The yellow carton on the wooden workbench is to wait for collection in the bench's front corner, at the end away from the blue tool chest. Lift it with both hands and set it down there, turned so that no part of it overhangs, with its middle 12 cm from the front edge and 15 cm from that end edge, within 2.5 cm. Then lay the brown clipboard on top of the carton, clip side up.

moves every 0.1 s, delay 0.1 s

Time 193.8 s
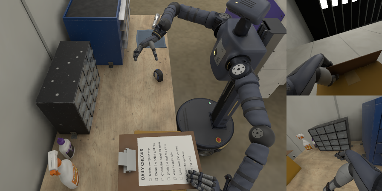C553 R500688461499560420400500501096t515488623i521605624m504606625r488607622l472604602e549679574 L541690305410491542492600503001t515464624i520448626m503448625r488447621l472411609e617684340

L503502499t500508500i499487501m500493499r500490501l501495498
L508501498t500515500i500481499m500485500r499486500l500492497
L515500497500499499500t500521500i501475498m500473499r499478500l499488494
L527499495500498498500t500525500i502477499m501475500r499477500l500489495
L538499494499496497500t501526500i501475500m501477501r499474500
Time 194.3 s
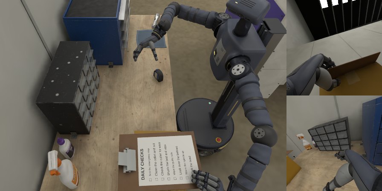C553 R500688461499560420400500501096t515488623i521605624m504606625r488607622l472604602e549679574 L546691304409492541493600504042t515482624i520425625m503426625r487427622l471402606e619683340

L543498493497490493500t501523500i501478501m501477501r501476501l501495497e536472504
L543497493496485488500t501517499i501481499m500479500r501480500l500498499e544463508
L538497496496483487500t500509498m500485499r501489499e542461512
L527497498496485488500t500504499r500493499
L514498499498491492500i500498499
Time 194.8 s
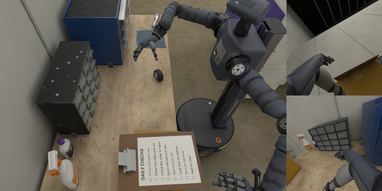C553 R501687461499560420400500501096t515488623i521605624m504606625r488607622l472604602e549679574 L569690299402512516512599498096t515511623i521396625m504394625r487396622l472395602e641663345

hold
R499500499
hold
hold
hold
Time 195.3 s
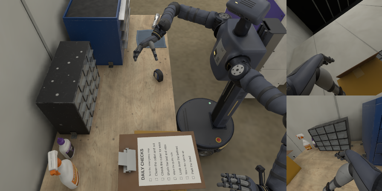C553 R500688461499560420400500501096t515488623i521605624m504606625r488607622l472604602e549679574 L569691299402515513515599498096t515512623i521398626m504394625r487393622l472395602e643661346

hold
L501500500
hold
hold
hold
hold
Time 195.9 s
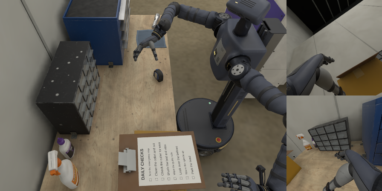C553 R500688461499560420400500501096t515488623i521605624m504606625r488607622l472604602e549679574 L570691299402515514515599498096t515512623i521398626m504394625r487393622l472395602e643661346

hold
hold
hold
hold
hold
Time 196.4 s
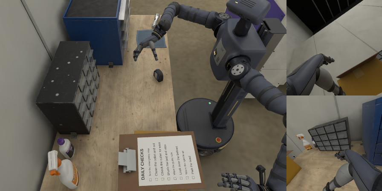C553 R500688461499560420400500501096t515488623i521605624m504606625r488607622l472604602e549679574 L570691299402515514515599498096t515512623i521398626m504394625r487393622l472395602e643661346

hold
hold
hold
hold
hold
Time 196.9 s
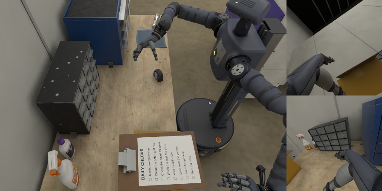C553 R500688461499560420400500501096t515488623i521605624m504606625r488607622l472604602e549679574 L570691299402515514515599498096t515512623i521398626m504394625r487393622l472395602e643661346

hold
hold
hold
hold
hold
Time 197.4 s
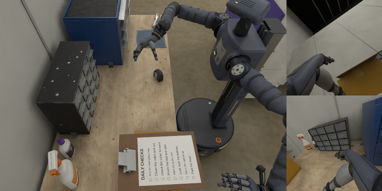C553 R500688461499560420400500501096t515488623i521605624m504606625r488607622l472604602e549679574 L570691299402515514515599498096t515512623i521398626m504394625r487393622l472395602e643661346

done
